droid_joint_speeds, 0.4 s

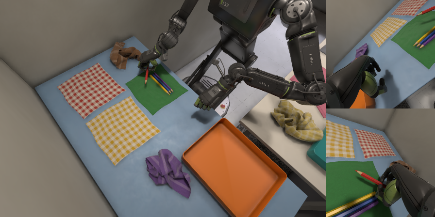R joints 20 10 -32 106 -15 -101 72, 488 -150 54, 10 9 -99, 72 -70 1, 0, tips 18 35 105, 19 57 107, 6 45 64, -10 42 57, -21 41 52. L joints 37 56 -59 127 29 -72 58, 418 195 82, 0 0 -100, -99 14 0, 12, tips 18 -28 107, 18 -66 108, 6 -44 74, -10 -40 66, -22 -40 59. Torso joints 440. Base. Camera 869 363 830, -34 -32 -88, -76 65 5

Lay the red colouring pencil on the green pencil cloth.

[-0.03, 0.09, -0.10, 0.11, 0.22, 0.21, -0.31, 1.00, 0.000, 0.000, 0.000, 0.000, 0.000, 0.000, 0.000, 0.000, 0.000, 0.000, 0.000, 0.000, 0.000, 0.000, 0.000, 0.00, 0.00, 0.00, 0.00, 0.00, 0.00, 0.00, 0.87, 0.000, 0.000, 0.000, 0.000, 0.000, 0.000, 0.000, 0.000, 0.000, 0.000, 0.000, 0.000, 0.000, 0.000, 0.000, -0.001, 0.000, 0.000, 0.000]
